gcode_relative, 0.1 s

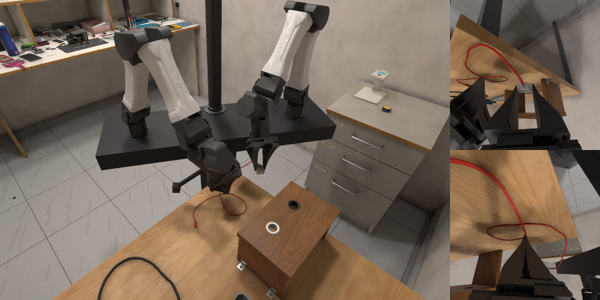R 350 -44 25, 1 60 -80, -99 11 6, 0. L 308 76 65, 69 -8 -72, 8 100 -3, 25. Camera 842 -162 622, -74 17 -65, 22 98 1

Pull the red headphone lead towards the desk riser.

T1 G91 G1 X5.1 Y-1.0 Z21.1 A0.5 B-0.5 C-0.5 S0.0
T2 G91 G1 X0.7 Y0.9 Z2.6 A0.1 B-0.7 C-0.3 S23.7
